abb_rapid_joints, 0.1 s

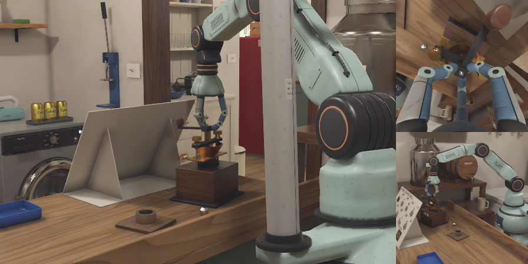R joints 2 38 67 0 69 60, 612 -18 211, 0 -1 -100, 48 -88 1, 21, tips 0 -18 145, 17 10 146, -16 9 145. Torso joints 312. Base. Camera -760 713 457, 88 -45 -17, -45 -89 -1
MoveAbsJ [1.5,38.4,66.9,-0.2,69.5,60.0], vmax, fine, tool0;
g_MoveTo 20.9;
Set_thumb [0.0,-17.6,145.2];
Set_index [17.1,9.8,145.7];
Set_middle [-15.8,8.6,145.1];
Set_torso [311.9];
Set_base [0.0,0.0,0.0];

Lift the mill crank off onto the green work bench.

MoveAbsJ [1.5,38.0,66.3,-0.2,70.5,60.0], vmax, fine, tool0;
g_MoveTo 6.3;
Set_thumb [0.0,-7.9,140.5];
Set_index [2.2,0.9,137.3];
Set_middle [-2.9,2.0,137.9];
Set_base [-0.2,0.0,0.0];
